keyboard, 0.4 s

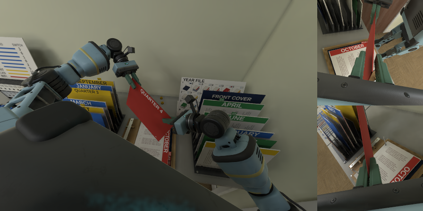R 32 400 307, -68 55 49, 66 17 73, 2. L -108 319 456, 52 59 -62, -66 -17 -73, 21. Base. Head 30 45. Camera 681, 0 71 71, 100 0 0

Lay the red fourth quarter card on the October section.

R> a2 f21 s5 k1 j1 x2 L> a25 r28 w30
